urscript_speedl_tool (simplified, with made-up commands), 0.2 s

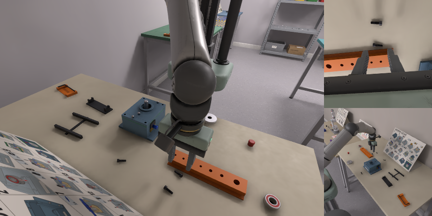R 60 361 271, 0 100 1, -87 -1 49, 39. Base. Camera 421, 2 59 81, 100 -4 0

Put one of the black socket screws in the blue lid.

speedl(in_tool([0.001, -0.003, 0.046, 0.04, 0.00, 0.01]), a=5)
rq_move(165)
set_base([0.000, 0.000, 0.00])
